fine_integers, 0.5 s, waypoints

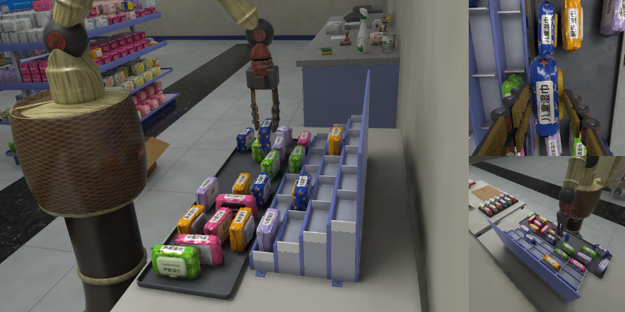R 614 60 226, 0 1 -100, -99 11 0, 44. Base. Camera 779 -1194 678, -20 89 -40, 98 17 -10
61421,5980,22556,-20945,23376,85,4380,0,0,0

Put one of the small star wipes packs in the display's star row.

67935,-1983,21668,-20788,23615,20,4135,-10,4,0
